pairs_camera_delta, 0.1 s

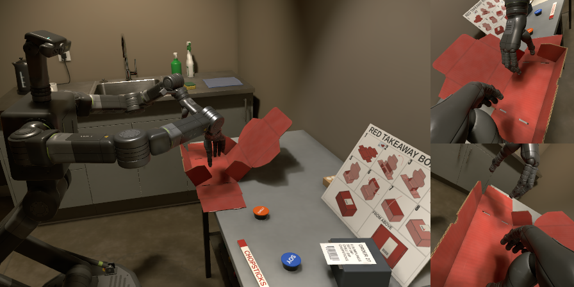R -15 58 1357, 3 92 39, 9 -39 92, 71, tips 15 4 125, 21 93 126, 4 88 125, -12 89 121, -28 91 108. L -96 -58 1502, 0 95 32, -87 -16 46, 85, tips 15 3 124, 21 -97 125, 4 -96 125, -13 -97 122, -28 -98 106. Base. Camera 1530, -3 -92 -40

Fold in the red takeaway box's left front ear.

R: position x=+2 y=+27 z=+16 rotation rx=+0.8 ry=-5.4 rz=-2.7 grip=-2 thumb thumb_x=+0 thumb_y=+1 thumb_z=+0 index index_x=+0 index_y=-2 index_z=+0 middle middle_x=+0 middle_y=-1 middle_z=+0 ring ring_x=+0 ring_y=+0 ring_z=+0 little little_x=+0 little_y=+0 little_z=+0 | L: position x=-35 y=+3 z=+11 rotation rx=-1.8 ry=-8.4 rz=-4.3 grip=+7 thumb thumb_x=+0 thumb_y=+5 thumb_z=+0 index index_x=+0 index_y=-4 index_z=+0 middle middle_x=+0 middle_y=-5 middle_z=+0 ring ring_x=+0 ring_y=-5 ring_z=+0 little little_x=+0 little_y=-4 little_z=-2 | base forward=+0 left=+0 turn_left=+0.0
